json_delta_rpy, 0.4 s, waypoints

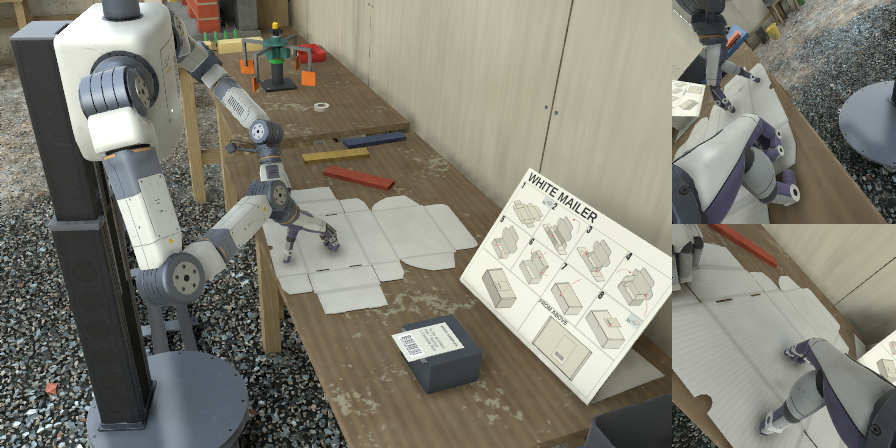R 409 -26 15, 2 1 -100, 87 50 3, 96, tips 15 -13 123, 21 106 124, 4 105 124, -13 107 122, -28 104 102. L 312 192 -4, 1 1 -100, -18 98 0, 8, tips 16 -17 106, 19 -36 72, 6 -44 75, -10 -40 66, -22 -39 59. Base. Camera 386 -1334 883, 6 85 -52, 100 -6 1

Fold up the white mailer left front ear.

{"right": {"position": {"x": -0.3, "y": -1.4, "z": -8.5}, "rotation": {"roll": -0.7, "pitch": 1.4, "yaw": 0.0}, "thumb": {"thumb_x": 0.0, "thumb_y": 1.7, "thumb_z": 0.9}, "index": {"index_x": 0.0, "index_y": -0.1, "index_z": 0.0}, "middle": {"middle_x": 1.0, "middle_y": 2.5, "middle_z": 1.6}, "ring": {"ring_x": 0.0, "ring_y": -0.1, "ring_z": 0.0}}, "left": {"position": {"x": 3.1, "y": -12.8, "z": -0.5}, "rotation": {"roll": -0.4, "pitch": 0.2, "yaw": -0.1}, "thumb": {"thumb_x": 0.1, "thumb_y": 0.2, "thumb_z": 0.2}, "index": {"index_x": -0.1, "index_y": 0.2, "index_z": -0.3}, "middle": {"middle_x": 0.0, "middle_y": 0.0, "middle_z": 0.1}, "ring": {"ring_x": 0.0, "ring_y": -0.1, "ring_z": -0.2}, "little": {"little_x": 0.2, "little_y": 0.0, "little_z": 0.0}}}
